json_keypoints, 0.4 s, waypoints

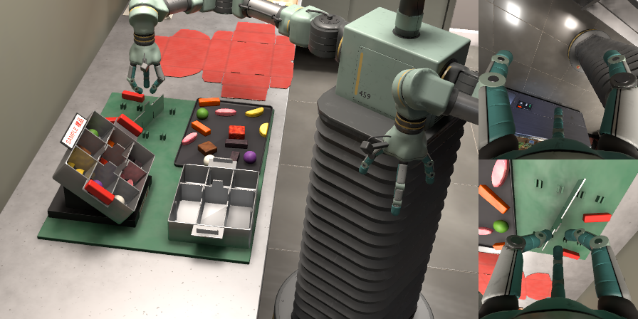R 327 -643 144, 0 1 -100, 28 -96 -1, 24, tips 0 -20 147, 18 10 147, -17 10 147. L 418 233 311, 0 0 -100, 0 -100 0, 142, tips 0 82 147, 71 -41 147, -71 -41 147. Base. Camera 1588 746 1259, -63 -51 -59, -65 76 4
{"right": {"points": [326.9, -644.2, 264.1, 321.0, -622.2, 144.2, 333.2, -664.8, 144.0], "thumb": [0.0, -20.2, 146.8], "index": [17.7, 10.3, 146.7], "middle": [-17.5, 9.7, 146.7]}, "left": {"points": [418.7, 232.5, 430.7, 418.6, 151.7, 310.5, 418.4, 313.8, 310.8], "thumb": [0.0, 82.0, 146.6], "index": [71.1, -41.1, 146.5], "middle": [-71.1, -41.0, 146.5]}, "base": [0.0, 0.0, 0.000]}

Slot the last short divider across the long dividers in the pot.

{"right": {"points": [325.9, -647.0, 257.3, 320.1, -625.9, 137.2, 332.5, -668.2, 137.3], "thumb": [0.0, -20.0, 146.8], "index": [17.5, 10.3, 146.7], "middle": [-17.3, 9.7, 146.7]}, "left": {"points": [418.4, 233.2, 430.6, 418.4, 152.2, 310.6, 418.3, 314.3, 310.7]}, "base": [0.1, 0.1, 0.000]}
